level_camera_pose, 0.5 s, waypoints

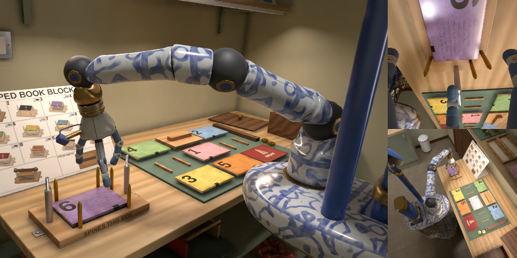R -199 370 804, 19 96 19, -23 -15 96, 113, tips 0 -91 143, 75 44 144, -13 8 147. Base. Camera 508, 2 31 95, 100 -8 0
R450592451519596519477485596113t500500500i500500500m500500500 B500500500

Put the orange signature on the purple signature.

R469581466497598521480479596113
